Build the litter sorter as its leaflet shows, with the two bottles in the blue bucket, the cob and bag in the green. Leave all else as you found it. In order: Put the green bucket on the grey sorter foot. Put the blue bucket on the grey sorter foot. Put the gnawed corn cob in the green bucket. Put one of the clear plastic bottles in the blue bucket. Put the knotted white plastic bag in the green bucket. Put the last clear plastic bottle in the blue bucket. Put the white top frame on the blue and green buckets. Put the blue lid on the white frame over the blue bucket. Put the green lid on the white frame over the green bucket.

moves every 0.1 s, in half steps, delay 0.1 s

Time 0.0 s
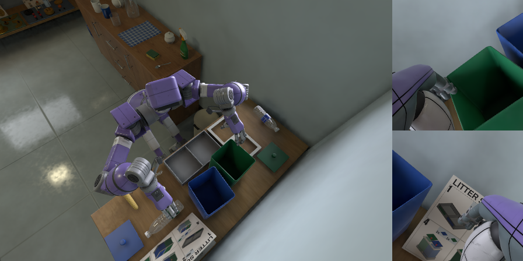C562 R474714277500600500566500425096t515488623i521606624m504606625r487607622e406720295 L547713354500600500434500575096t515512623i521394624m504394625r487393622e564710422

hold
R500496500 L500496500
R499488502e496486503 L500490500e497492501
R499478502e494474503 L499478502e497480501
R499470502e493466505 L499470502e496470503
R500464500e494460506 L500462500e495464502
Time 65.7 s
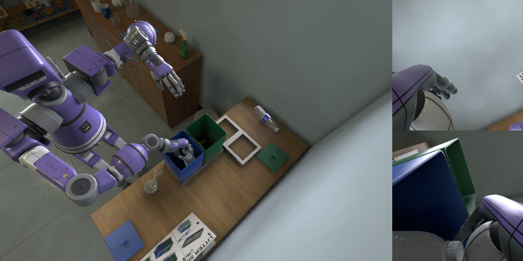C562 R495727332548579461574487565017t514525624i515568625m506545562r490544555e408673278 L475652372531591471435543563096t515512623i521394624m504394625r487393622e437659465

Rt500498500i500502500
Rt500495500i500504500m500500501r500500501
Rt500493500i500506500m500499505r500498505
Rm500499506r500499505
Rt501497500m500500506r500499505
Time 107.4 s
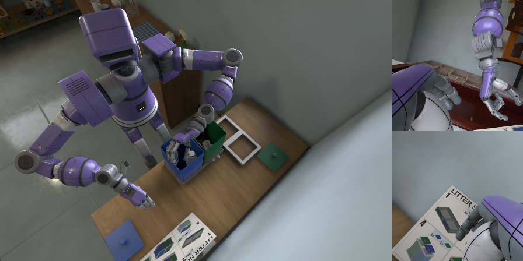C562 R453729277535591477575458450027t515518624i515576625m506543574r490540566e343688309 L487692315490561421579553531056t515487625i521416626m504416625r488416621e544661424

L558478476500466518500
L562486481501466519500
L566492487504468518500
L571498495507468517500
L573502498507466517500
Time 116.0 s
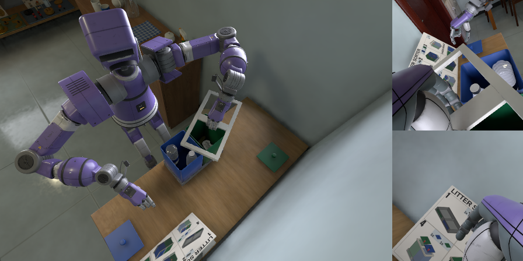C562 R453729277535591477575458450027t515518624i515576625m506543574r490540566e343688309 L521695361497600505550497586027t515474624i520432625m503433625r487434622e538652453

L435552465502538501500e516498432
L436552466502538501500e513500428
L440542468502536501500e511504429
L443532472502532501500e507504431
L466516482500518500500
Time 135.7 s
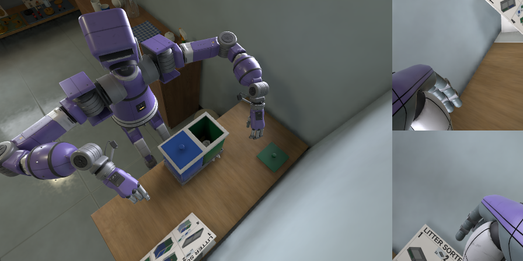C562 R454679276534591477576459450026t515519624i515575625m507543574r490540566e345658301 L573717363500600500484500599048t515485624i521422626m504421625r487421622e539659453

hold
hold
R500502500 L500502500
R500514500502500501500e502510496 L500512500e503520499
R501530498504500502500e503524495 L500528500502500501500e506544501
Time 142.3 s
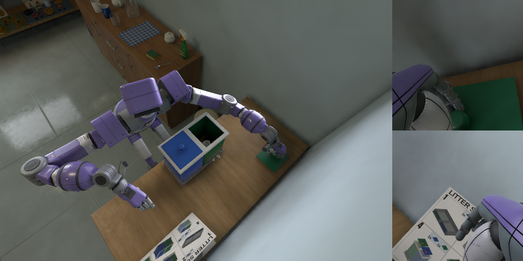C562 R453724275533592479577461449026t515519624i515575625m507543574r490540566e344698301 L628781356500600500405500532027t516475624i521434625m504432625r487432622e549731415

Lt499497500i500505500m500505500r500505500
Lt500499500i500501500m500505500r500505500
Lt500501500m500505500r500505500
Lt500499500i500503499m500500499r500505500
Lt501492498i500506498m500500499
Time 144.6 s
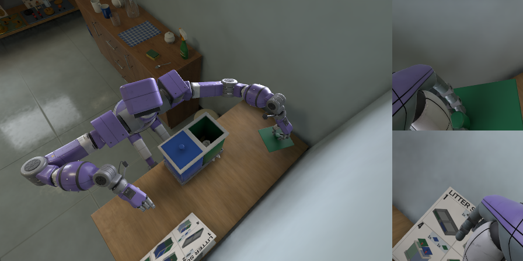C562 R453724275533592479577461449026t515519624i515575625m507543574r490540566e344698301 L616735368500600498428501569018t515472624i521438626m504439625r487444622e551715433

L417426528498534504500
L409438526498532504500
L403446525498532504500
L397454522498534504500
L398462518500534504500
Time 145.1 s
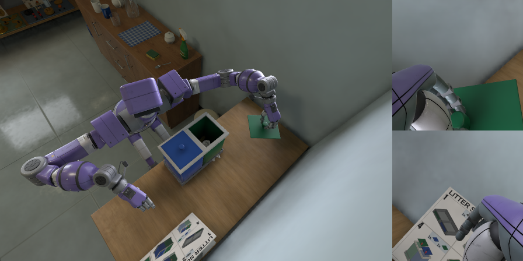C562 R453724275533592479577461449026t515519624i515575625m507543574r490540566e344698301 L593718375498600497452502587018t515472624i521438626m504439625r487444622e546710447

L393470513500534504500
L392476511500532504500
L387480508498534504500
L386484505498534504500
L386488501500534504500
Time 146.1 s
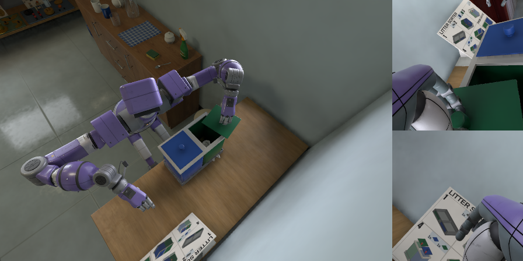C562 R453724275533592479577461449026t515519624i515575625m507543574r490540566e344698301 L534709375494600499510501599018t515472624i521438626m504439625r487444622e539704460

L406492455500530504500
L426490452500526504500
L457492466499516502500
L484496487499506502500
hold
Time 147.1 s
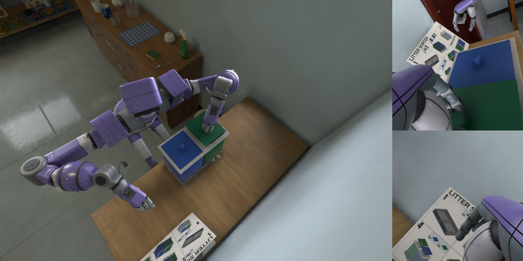C562 R453724275533592479577461449026t515519624i515575625m507543574r490540566e343697301 L516711366490599499530504595018t515472624i521438626m504439625r487444622e548708444

L512518499500500500500
L517506498
L513500498
L504500500
hold
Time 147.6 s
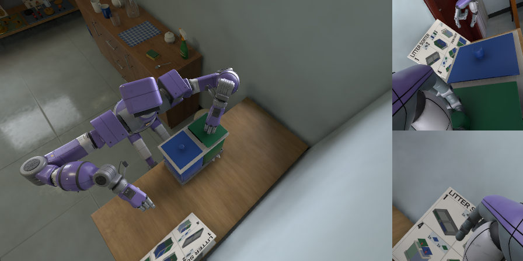C562 R453724275533592479577461449026t515519624i515575625m507543574r490540566e343697301 L519714366490599499529504596018t515472624i521438626m504439625r487444622e546709448

hold
hold
L498504499498500495500
L494508499498500490500
L493510501499500488500
L493512501500500491500
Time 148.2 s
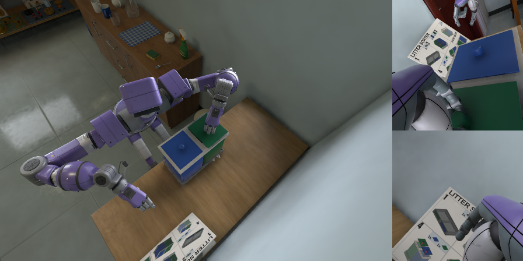C562 R453724275533592479577461449026t515519624i515575625m507543574r490540566e344697301 L519714366494600498529504596018t515472624i521438626m504439625r487444622e546709448

L503498499500500504500
hold
L503500499
hold
Lt503488497i499510497
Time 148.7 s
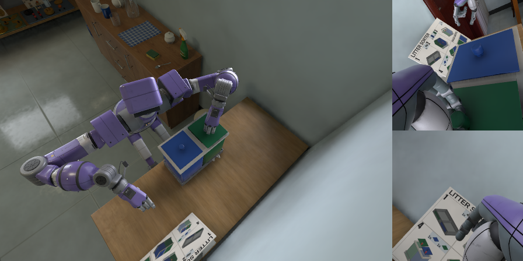C562 R453724275533592479577461449026t515519624i515575625m507543574r490540566e344698301 L519714366494600498529504596018t515472624i521438626m504439625r487444622e546709448

hold
L497496501501500498500
L495490502500500496500
L491484500500500496500
L490480502500500496500
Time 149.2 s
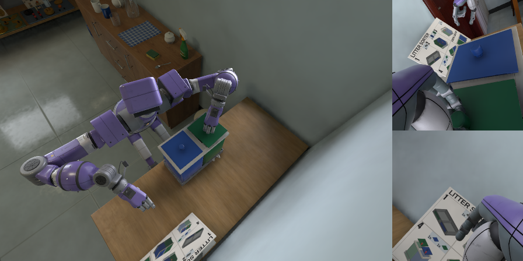C562 R453724275533592479577461449026t515519624i515575625m507543574r490540566e343698301 L518713366495600498529503596018t516472624i521438626m504439625r487444622e546708447

L492476502502500501500
L495472502502502510500t500487497
L496474498502502513500
L498486499501500507500
hold
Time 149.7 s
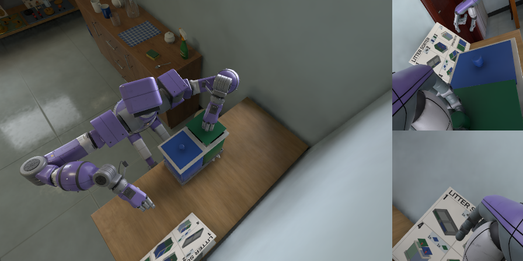C562 R453724275533592479577461449026t515519624i515575625m507543574r490540566e344698301 L516707366492600499530503595018t516472624i521438626m504439625r487444622e548708442

hold
hold
L503514499500502504500
L504526500501504507500
L504532500500504504500
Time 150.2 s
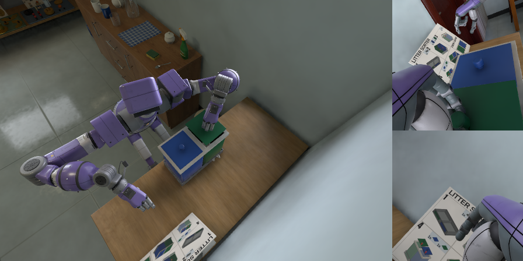C562 R453724275533592479577461449026t515519624i515575625m507543574r490540566e343697301 L516708366489599499530504595018t515472624i521438626m504439625r487444622e548708443

L505530498
L512518499
L516506500
L513500500
hold
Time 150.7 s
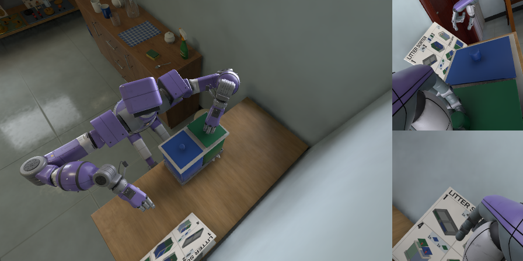C562 R453724275533592479577461449026t515519624i515575625m507543574r490540566e343697301 L519714366487599499532505595018t515472624i521438626m504439625r487444622e546710448

hold
hold
L503504499501500498500
L501508498501500494500
L498510499498500490500
L498510499498498490500
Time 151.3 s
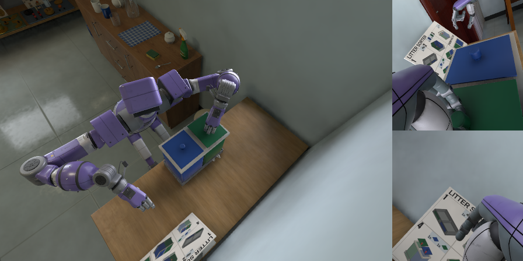C562 R453724275533592479577461449026t515519624i515575625m507543574r490540566e343697301 L519714366489599499532504595018t516472624i521438626m504439625r487444622e546710447

L497510501499498493500
L496510500500500496500
L494510499
L500500500
hold
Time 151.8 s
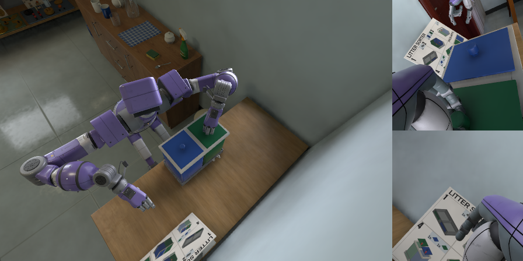C562 R453724275533592479577461449026t515519624i515575625m507543574r490540566e344697301 L518716366495600498532503595018t515472624i521438626m504439625r487444622e546709448

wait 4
Lt501488497m500503499
L503502499t500494499i500505499m500502500
Lt500501500i500499500m501500500
Lm500499500r500499500
Lt500501500i500498500m500498500r500498500
Lt500502500i500498500m500497500r500497500
Lt500503500i500497500m500496500r500496500
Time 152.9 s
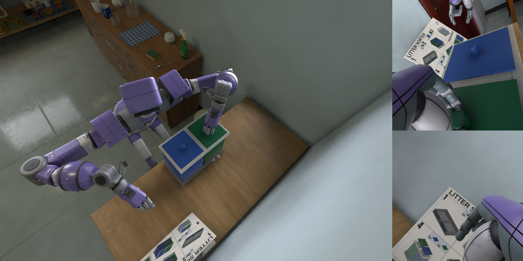C562 R453724275533592479577461449026t515519624i515575625m507543574r490540566e343697301 L519716366495600499532503595023t515474625i522435626m504437625r487442622e546710448

Lt500506500i500493500m500493500r500489500
Lt500503500i500494499r500488500
Lt500501500m500496500
hold
hold
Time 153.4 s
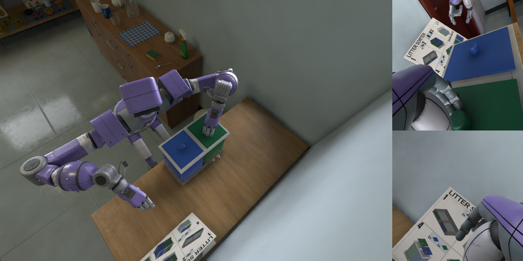C562 R453724275533592479577461449026t515519624i515575625m507543574r490540566e343697301 L519716366495600499532503595034t515478625i522429625m504429625r487429622e546710448

hold
L500482500t500504500i499496500m500495500r500496500
L500454500
L512434511497498501500t500503500
L531430528495496502500
L553448549490496502500r500499500
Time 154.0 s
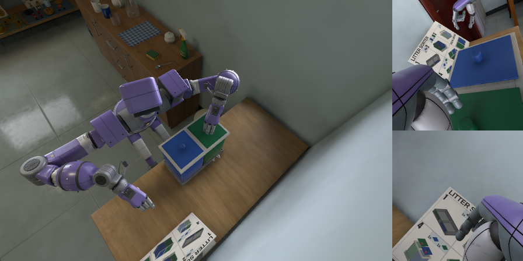C562 R453724275533592479577461449026t515519624i515575625m507543574r490540566e343698301 L519708366494600498531504595042t515482625i521425625m504425625r487425622e548708444

L570476564487496502500
L579498574486496501500
L580508575486494501500e388420638
L579514574487494500500
L583520574487494500500
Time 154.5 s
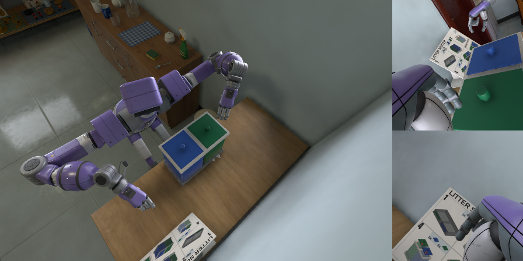C562 R453724276533592479577461449026t515519624i515575625m507543574r490540566e343697301 L537702383493599486527515595042t515482625i521424625m504424625r487424622e530696470

L575524567488494501500
L566526560489494499500
L544520541494496499500
L519508519
L503502504500500500500
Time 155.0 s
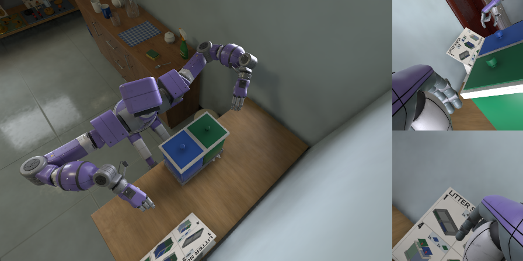C562 R453724275533592479577461449026t515519624i515575625m507543574r490540566e343697301 L555707399493597475522526594042t515482625i521424625m504424625r487424622e517692480

hold
hold
hold
L501500498
hold
hold
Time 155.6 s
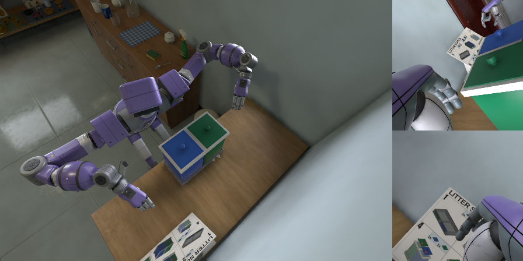C562 R453724275533592479577461449026t515519624i515575625m507543574r490540566e343697301 L555708399493597475522526594042t515482625i521424625m504424625r487424622e517692480

hold
hold
hold
hold
hold
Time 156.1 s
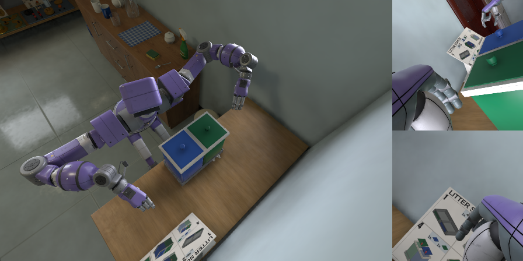C562 R453724275533592479577461449026t515519624i515575625m507543574r490540566e343697301 L555708399493597475522526594042t515482625i521424625m504424625r487424622e517692480

hold
hold
hold
hold
hold
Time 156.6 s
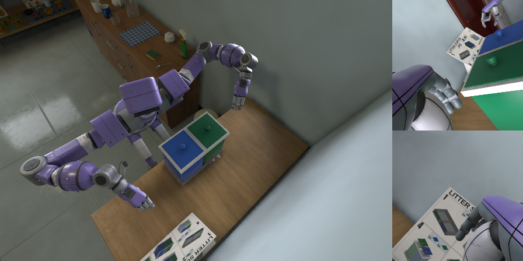C562 R453724275533592479577461449026t515519624i515575625m507543574r490540566e343697301 L555708399493597475522526594042t515482625i521424625m504424625r487424622e517692480

done
